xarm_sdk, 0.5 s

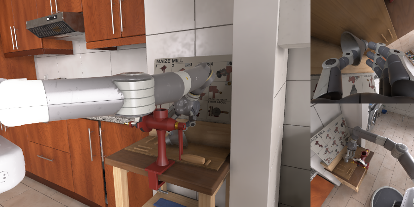R 784 -56 103, 8 52 -85, -78 57 27, 26, tips 0 -26 176, 30 24 178, 0 23 178, -30 24 178. Base. Camera 10 -628 389, 73 66 -18, 66 -75 -4
arm.set_servo_cartesian([783.8, -56.0, 102.8, 162.3, 26.8, -134.4])
arm.set_gripper_position(145)
arm.move_thumb(0.0, -25.9, 175.8)
arm.move_index(30.3, 23.8, 178.0)
arm.move_middle(0.0, 23.4, 177.8)
arm.move_ring(-30.3, 23.6, 178.2)
base.move(0.0, 0.0, 0.0)

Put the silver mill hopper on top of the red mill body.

arm.set_servo_cartesian([783.8, -56.2, 103.0, 162.3, 26.8, -134.4])
arm.set_gripper_position(57)
arm.move_thumb(0.0, -16.6, 175.8)
arm.move_index(30.3, 14.2, 178.1)
arm.move_middle(0.0, 15.8, 177.8)
arm.move_ring(-30.3, 13.2, 178.3)
